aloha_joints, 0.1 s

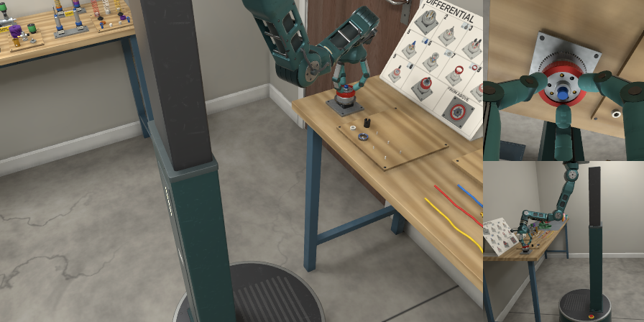R joints -23 18 85 34 -82 122, 455 224 71, -1 -1 -100, -13 -99 1, 38, tips 0 -28 153, 23 13 152, -23 13 152. Torso joints 826. Base. Camera -255 -895 830, 23 75 -63, 94 -35 -6
[-0.400, 0.307, 1.492, 0.590, -1.434, 2.134, 0.26, 0.000, -0.028, 0.153, 0.023, 0.013, 0.152, -0.023, 0.013, 0.152, 0.826, 0.000, 0.000, 0.000]

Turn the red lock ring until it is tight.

[-0.475, 0.227, 1.598, 0.289, -1.196, 2.691, 0.26, 0.000, -0.027, 0.152, 0.024, 0.014, 0.152, -0.024, 0.014, 0.153, 0.825, 0.000, 0.000, 0.000]
